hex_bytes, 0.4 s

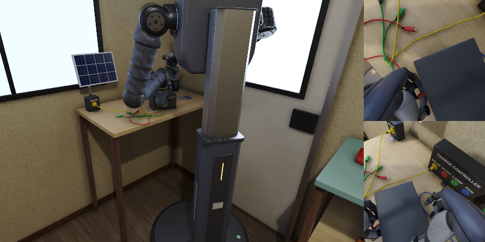R -98 416 1441, 19 87 -45, -86 37 35, 51, tips 15 2 125, 15 92 125, 6 43 74, -10 40 66, -22 39 59. L -74 481 1337, 50 67 55, 60 -72 34, 0, tips 15 -38 105, 19 -58 108, 6 -45 63, -10 -43 55, -22 -42 51. Base. Camera 1319, 1 40 92, 100 -3 0

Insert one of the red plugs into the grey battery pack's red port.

8287D17868008008007BE8008008008047E97ED8008008008008008008008008008137F880C800800800FFF7E481D8187F47F1815800800800800800800800800800800800800
